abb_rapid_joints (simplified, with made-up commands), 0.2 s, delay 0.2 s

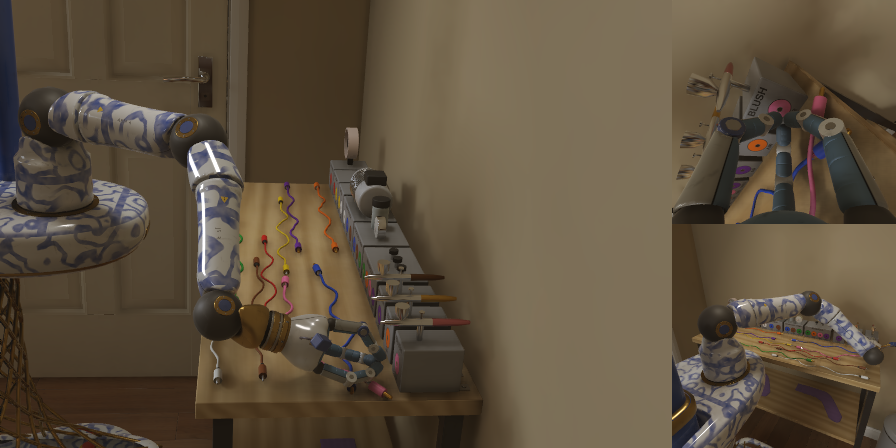R joints 29 84 -45 70 -39 -78 -126, 621 -447 37, 95 1 -32, -32 2 -95, 3, tips 0 -11 145, 8 4 145, -8 4 144. Torso joints 528. Base. Camera 405 -1501 660, 13 93 -35, 99 -11 6
MoveAbsJ [29.4,83.6,-45.2,70.4,-39.5,-77.7,-125.6], v10, fine, tool0;
g_MoveTo 3.5;
Set_thumb [0.0,-10.9,145.1];
Set_index [8.3,3.7,144.7];
Set_middle [-8.1,4.4,144.3];
Set_torso [527.8];
Set_base [0.0,0.0,0.0];

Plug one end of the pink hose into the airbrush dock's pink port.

MoveAbsJ [29.2,84.3,-45.0,67.1,-39.4,-75.1,-124.0], v80, fine, tool0;
g_MoveTo 10.5;
Set_thumb [0.0,8.7,133.3];
Set_index [-15.5,-9.1,126.0];
Set_middle [15.1,-8.7,126.5];
Set_base [0.0,0.1,0.0];
